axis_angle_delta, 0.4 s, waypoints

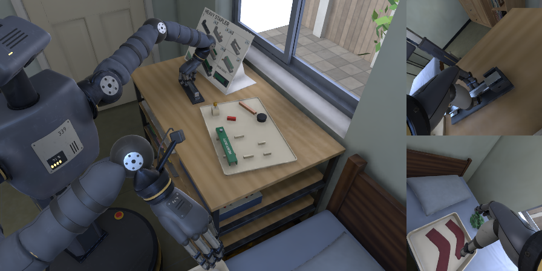R 610 -37 309, 0 0 -100, 100 0 0, 96, tips 15 -12 123, 21 106 124, 4 106 125, -13 107 122, -28 104 102. L 30 740 40, 1 -1 -100, 62 79 0, 21, tips 15 -26 125, 23 -62 126, 6 -61 126, -10 -43 56, -22 -41 51. Base. Camera 806 -273 880, -41 60 -69, 84 54 -3

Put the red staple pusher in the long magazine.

right position: 0.0 0.0 0.0
left position: 0.0 0.0 0.0; gripper: 4.0; thumb: 0.0 0.7 0.0; index: 0.0 -1.2 0.0; middle: 0.0 -1.3 0.0; ring: 0.0 0.2 0.5; little: 0.0 0.2 0.5
base: 0.0 0.0 0.0
